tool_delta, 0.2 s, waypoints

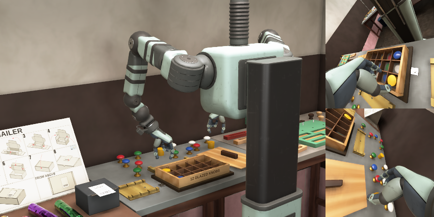R 237 565 1961, 1 100 -1, -100 1 7, 30, tips 13 10 105, 13 68 105, 5 37 62, -8 34 55. L -11 574 1642, -5 100 0, -100 -5 0, 25, tips 12 -13 104, 12 -65 105, 5 -37 58, -8 -34 52. Base. Camera 1451, -1 22 97, 100 3 0

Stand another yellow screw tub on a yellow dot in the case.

R453519520500499501499t500499500i500500500m500500501r500500500 L522521474501501465498t500499500i500502500m500500504r500500503 B500500500
